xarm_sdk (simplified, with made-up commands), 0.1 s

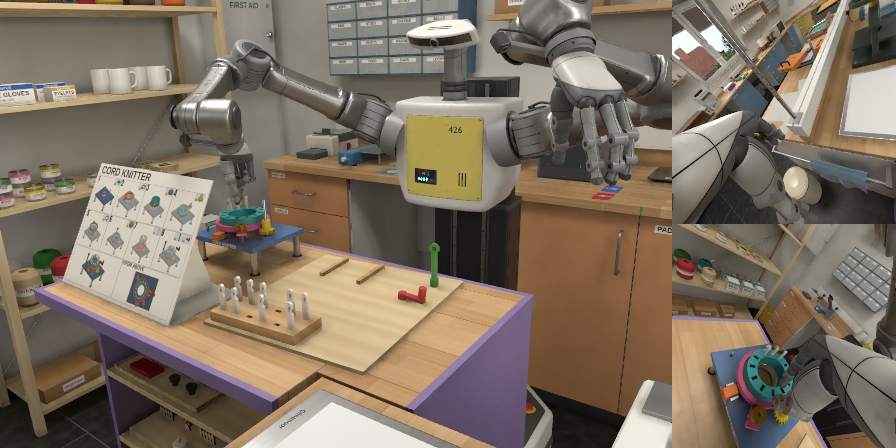R 545 -333 1029, -5 1 -100, -85 -53 4, 4, tips 16 36 134, 17 65 135, 7 47 79, -11 44 71. L 682 464 1195, 0 0 -100, -72 -70 0, 104, tips 9 10 133, 25 -112 135, 7 -113 135, -11 -113 131. Base. Camera 1480 651 1362, -77 -57 -30, -58 81 -5
right.set_servo_cartesian([544.7, -333.0, 1029.0, 177.8, 2.0, -58.0])
right.set_gripper_position(32)
right.move_thumb(16.2, 35.9, 134.0)
right.move_index(16.8, 65.0, 135.1)
right.move_middle(6.8, 47.1, 79.3)
right.move_ring(-10.8, 43.6, 71.0)
left.set_servo_cartesian([681.9, 463.6, 1194.9, -180.0, 0.3, -46.0])
left.set_gripper_position(850)
left.move_thumb(8.8, 9.9, 133.1)
left.move_index(24.9, -112.4, 134.9)
left.move_middle(6.5, -112.6, 135.3)
left.move_ring(-11.3, -113.2, 131.3)
base.move(0.0, 0.0, 0.0)

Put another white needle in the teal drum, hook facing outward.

right.set_servo_cartesian([575.2, -276.9, 1030.3, 179.1, 1.8, -35.0])
right.set_gripper_position(33)
right.move_thumb(16.6, 36.6, 134.0)
right.move_index(16.7, 64.9, 135.1)
right.move_middle(6.6, 47.2, 79.5)
right.move_ring(-10.8, 43.6, 71.1)
left.set_servo_cartesian([681.3, 464.6, 1195.1, -180.0, 0.2, -46.0])
base.move(-0.1, -0.1, 0.0)
